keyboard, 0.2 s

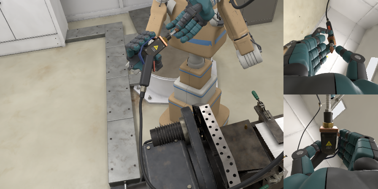R -34 602 880, 33 -73 -60, -57 -66 49, 55, tips 0 -43 179, 43 38 184, 14 38 184, -14 38 184, -43 38 184. L 91 574 972, -73 23 -64, 17 -85 -50, 32, tips 0 30 180, 43 -28 183, 14 -28 183, -14 -28 183, -43 -28 183. Camera 2017, -8 69 72, 99 11 0

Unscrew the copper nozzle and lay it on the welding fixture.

R> x15 L> a2 s2 k8 e3 l8 x8 thumb 0 -2 0 index 0 3 0 middle 0 3 0 ring 0 3 0 little 0 3 0
